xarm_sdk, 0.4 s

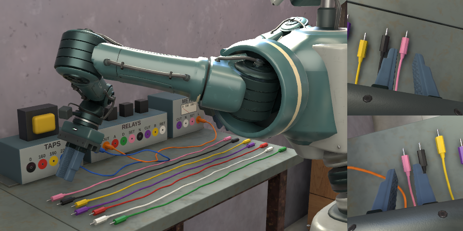R 489 -265 837, 1 -49 -87, -100 -2 -1, 23. L 489 339 837, 1 51 -86, 100 0 1, 23. Base. Camera -443 943 1253, 67 -70 -24, -72 -69 0
right.set_servo_cartesian([489.3, -265.4, 837.0, -179.6, -29.1, -89.3])
right.set_gripper_position(180)
left.set_servo_cartesian([489.5, 338.8, 837.2, 179.6, -30.4, 90.0])
left.set_gripper_position(179)
base.move(0.0, 0.0, 0.0)

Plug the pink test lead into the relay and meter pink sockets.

right.set_servo_cartesian([490.7, -281.9, 799.7, -179.9, -29.4, -90.6])
left.set_servo_cartesian([488.5, 358.5, 800.5, 179.7, -30.3, 90.0])
base.move(-0.1, 0.0, 0.0)
